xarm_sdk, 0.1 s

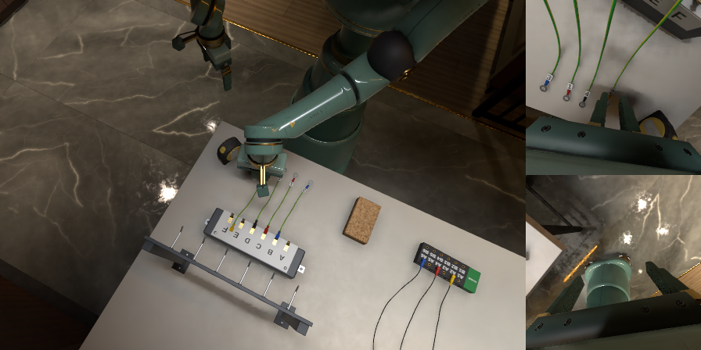R 390 -132 74, 0 0 -100, 0 -100 0, 110. L 442 196 42, -1 -1 -100, 71 -70 0, 20. Base. Camera 610 431 802, -21 -29 -93, -85 53 3
right.set_servo_cartesian([390.2, -131.6, 73.6, 180.0, 0.1, 0.0])
right.set_gripper_position(850)
left.set_servo_cartesian([442.4, 196.2, 41.8, -180.0, 0.7, 45.6])
left.set_gripper_position(156)
base.move(0.0, 0.0, 0.0)

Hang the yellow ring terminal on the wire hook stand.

right.set_servo_cartesian([390.0, -131.5, 73.6, 180.0, 0.0, 0.0])
left.set_servo_cartesian([442.3, 196.5, 39.7, -180.0, 0.7, 44.4])
